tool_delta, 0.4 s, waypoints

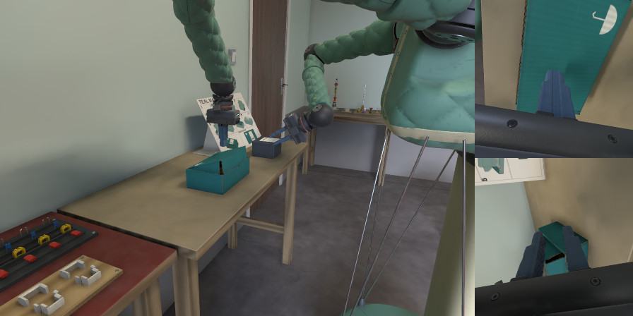R 153 293 1208, -81 51 29, 50 86 -11, 24. L -51 273 1065, -1 100 0, -91 -1 42, 0. Base. Camera 1202, 0 30 96, 100 0 0

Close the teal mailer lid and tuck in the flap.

R588522478540509501500 L499473547501500500501 B500500500
